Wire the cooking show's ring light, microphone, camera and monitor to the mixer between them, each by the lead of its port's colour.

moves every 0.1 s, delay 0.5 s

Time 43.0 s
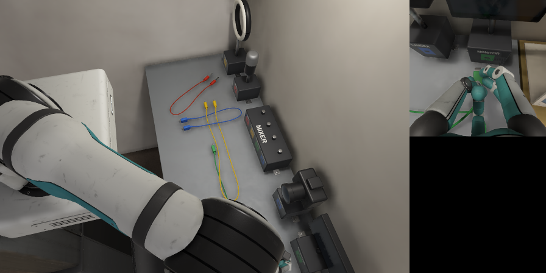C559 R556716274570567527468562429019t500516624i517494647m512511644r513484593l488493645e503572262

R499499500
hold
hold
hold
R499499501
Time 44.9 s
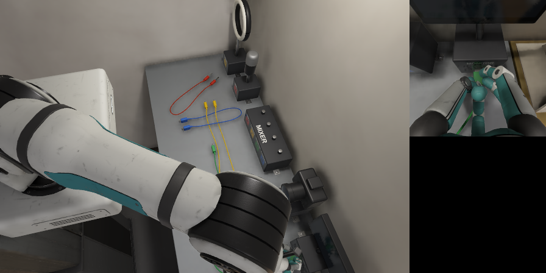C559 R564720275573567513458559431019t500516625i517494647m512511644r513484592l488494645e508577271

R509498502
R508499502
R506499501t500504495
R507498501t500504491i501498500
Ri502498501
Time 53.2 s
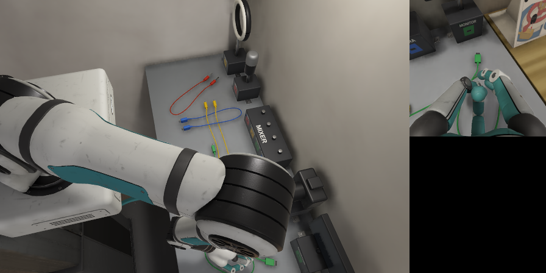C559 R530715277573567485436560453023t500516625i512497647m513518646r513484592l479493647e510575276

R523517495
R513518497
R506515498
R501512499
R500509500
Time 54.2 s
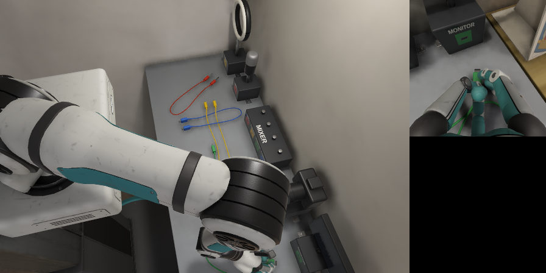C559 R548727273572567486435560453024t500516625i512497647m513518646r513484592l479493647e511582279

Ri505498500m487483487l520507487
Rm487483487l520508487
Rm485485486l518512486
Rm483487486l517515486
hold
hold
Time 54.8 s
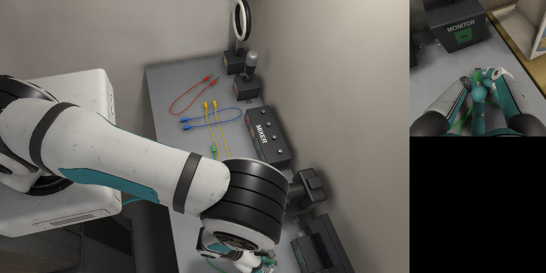C559 R548727273572567486435560453019t500516625i516495646m510512645r513483591l486493646e511584279

Rl519513485
hold
hold
R499491499500499500500
R500483499500497500500
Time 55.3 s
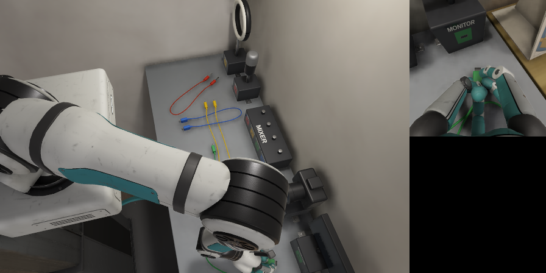C559 R548727273572567486435560453018t500516625i517494647m511510643r513484592l486494645e511583279

R504478499501493499500
R508479499501488499500
R512487499501485500500
R516496499502484500500
R519501499502484500500
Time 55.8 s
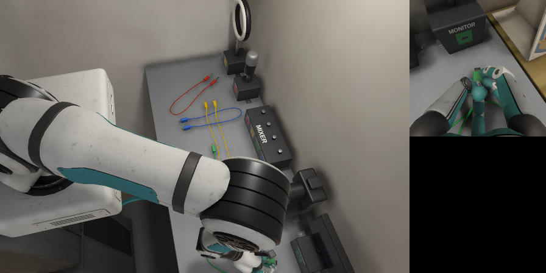C559 R548725273573567487436560452018t500516624i517494647m511510643r513484592l485494645e511582278

R520502499502484500500
R519502501501488500500
R516502502501493500500
R509501503
R502499501500499500500
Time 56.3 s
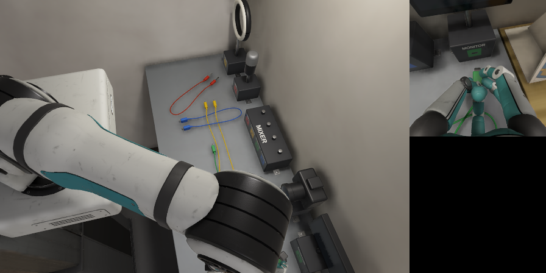C559 R555719273574567506449561440018t500516625i517494647m511510643r513484592l485494645e507575271

hold
hold
R500500500504501501500
R502500500507501501500
R504499501505501501500
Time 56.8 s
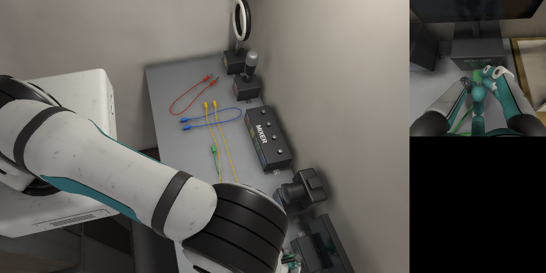C559 R563720274572567518459562434018t500516624i517494647m511510643r513484592l485494645e506577268

R505499502
R504499502
R504499502
R505498502
R505499502
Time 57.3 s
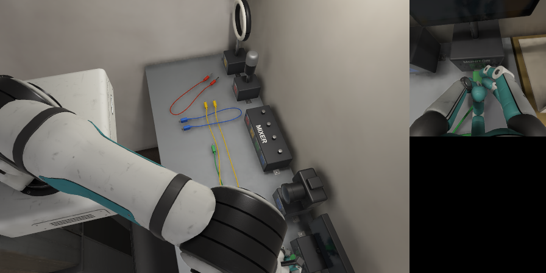C559 R563720273571567522457566438019t500516625i517494647m511510643r513484592l485494645e506577267

R506499502
R507499502
R507498502
R508498502
R508498502
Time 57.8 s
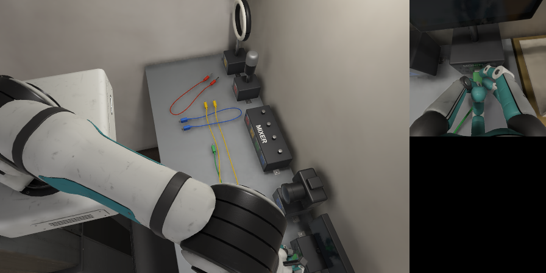C559 R565720274571567522456566438019t500516625i517494647m510512643r513483592l485496645e506577268

R508499502
hold
Ri505496502
Ri507494503
Ri510492504
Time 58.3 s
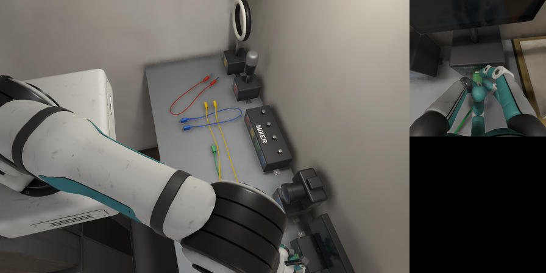C559 R566720274571567521456565438019t500516625i517495646m510513643r513484592l484498645e507577268

Ri512490506m483486486
Ri511493501m496498496l504502495
R505498501i509494499m506509499l490497499
Ri510495499
Ri510495499m507508499l490497499
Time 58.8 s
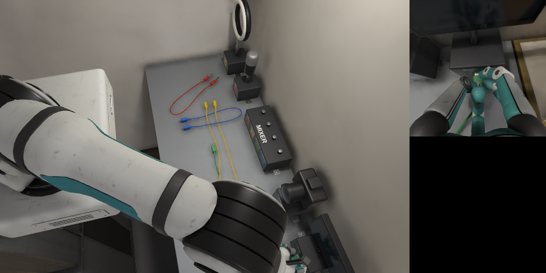C559 R567720275571567521456565438019t500516625i515496645m511512643r513483591l484498644e507577269

R503498501500499499500t500505490i511493500m506507500l492497500
Ri514491503m502502501l497499501
Rt500505489i519488507m500500501l500500501
Rt500503498i520487508m498498501l502501501
Rt500503500i519486508
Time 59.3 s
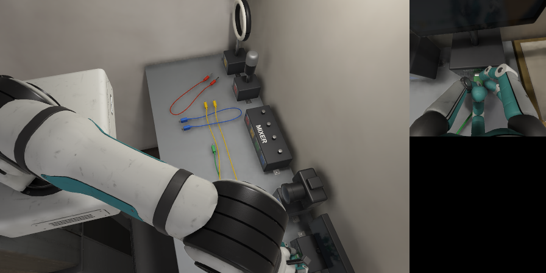C559 R567720275571567521456566439025t500516624i516496640m515518642r513484592l477496643e507578269

R505497499t500503500i520485507
Rt500503498i519484506l501500500
Ri519484506
hold
R506498500i516487506
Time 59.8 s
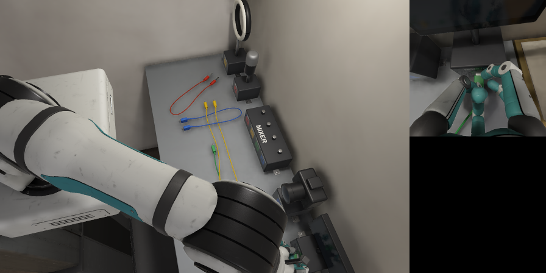C559 R567720275571567522457566439027t500516622i521495640m517521642r513483590l473495644e507578269

R502499500497499500500i514488506
R497500498495498500500i513490506
R493500498495498500500i511493506
R490500497495498500500i509496505
R488500497495499499500i507502504
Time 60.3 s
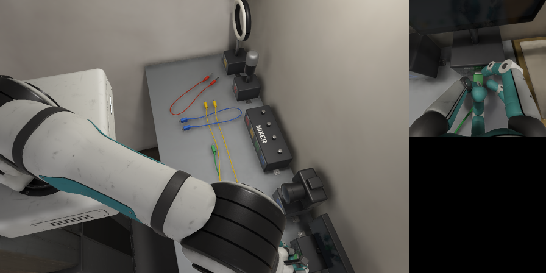C559 R566720275571567522457566439026t500516624i524492641m516520643r513484592l474495644e507578268

R488500497495499499500i499508500
R491500499i492506499m499499502l501499502
Ri491503498m498499503l502498502
Ri492500499l502498502
Rm498500502
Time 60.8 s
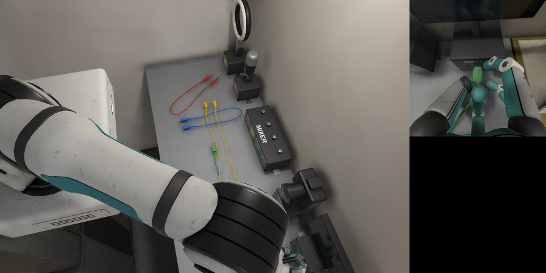C559 R563721274571568518458561433026t500516625i534485648m516520643r513483591l474495644e507577268

Rm499500501
R499500500
R499501500
hold
hold
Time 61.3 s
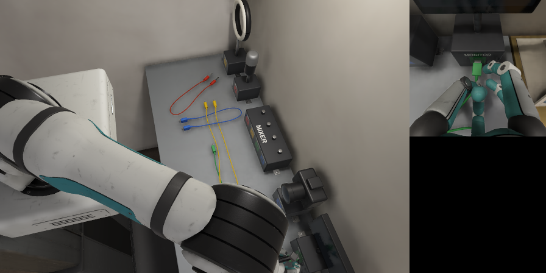C559 R560721273571568516459559431025t500516625i527492647m515520645r513483592l476493646e506577267

hold
Ri498501500m494491500l510503500
hold
Rm494491500l510503500
Rm494491499l510503499
Rm494492499l510503499
hold
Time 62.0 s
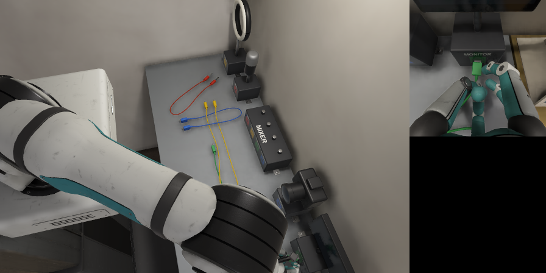C559 R560721273571568516459559431025t500516624i525492647m514520646r513484592l476493646e506577267

hold
R500499500m496495496l508502496
Rm494492494l511502494
Rm492490492l514503492
Rm490489490l516503490
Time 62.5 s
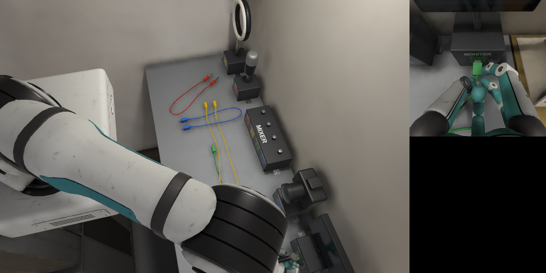C559 R560721273571568516459559431016t500516625i523492647m506508647r513483591l489497647e506577267

Rm488488488l517504489
Rm485487487l517505488
R503497501
R505494502
R507492502
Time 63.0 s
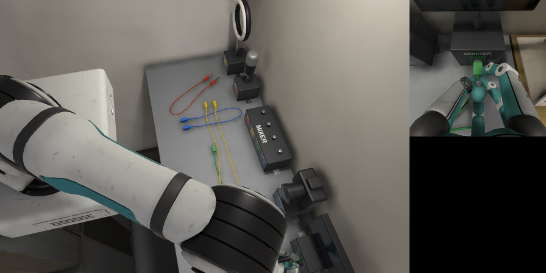C559 R560721273571568516459559431015t500516624i523492647m506507647r513484592l492497647e506577267

R510492502m495498499l503502499
R512494503t500503496m494496498l504502498
R513495503m494493497l508500497
Rm496486494l514497494
R510498502m499479491l520493491
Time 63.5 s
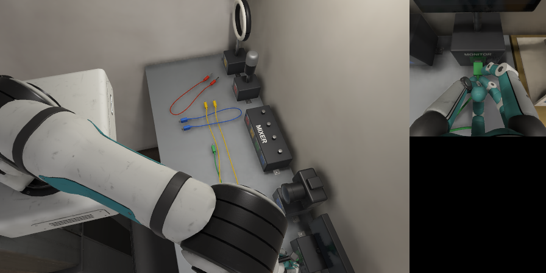C559 R560721273571569516459559431015t500516624i523492647m506506646r513484592l493497646e506577268

Rm499475487l524492487
hold
hold
R512494503t500502498m497496496l504501497
R514493504m495494494l505502496
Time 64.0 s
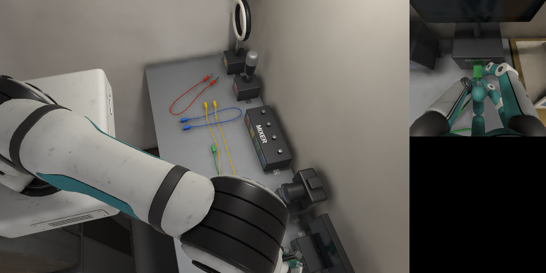C559 R562718273571569516458559431017t500517623i523492647m502511648r513484592l488501648e507574269

R514495503l507502494
R511500503t500503497m496485490l513498492
R505501501m497478488l518493491
R500500500m501476489l522490489
R496500500
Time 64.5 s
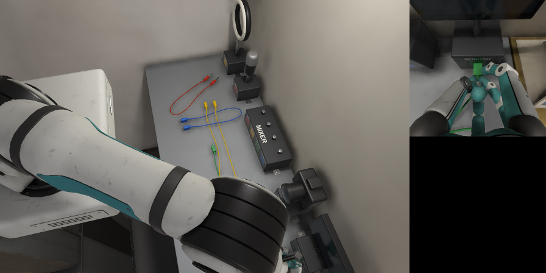C559 R562719273570570516457559431015t500516624i523492647m505508647r513483591l492498647e507575269

R496500500
R498499500
Rm489504500l490513505
R499499502m487509501l486513507
Rm493506502l489510506
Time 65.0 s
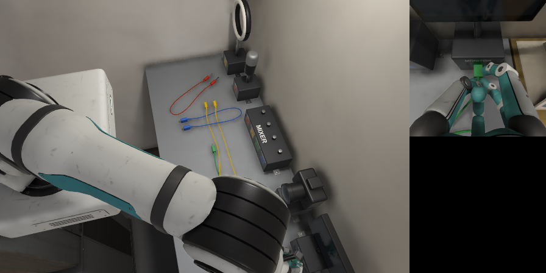C559 R562719274570569516458559431015t500516625i523492647m506508646r513483591l492498645e507575269

Rm498500499l497503500
Rm499499499
Rt500503496m498499498l500501499
R499499500m497499498
R499499500m496500497l500501500
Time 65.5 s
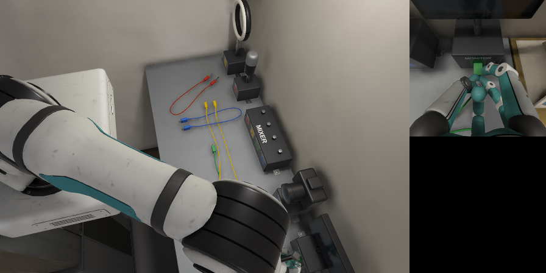C559 R561720273572568516459559431013t500516625i523492647m504505646r513483591l496496645e506576268

R498500500m495500497
Rm494500498l501501500
Rm494500499l501502500
Rm493501500l501503500
Rt500502498m493501500l501504499
Rm503511501l489498501
hold
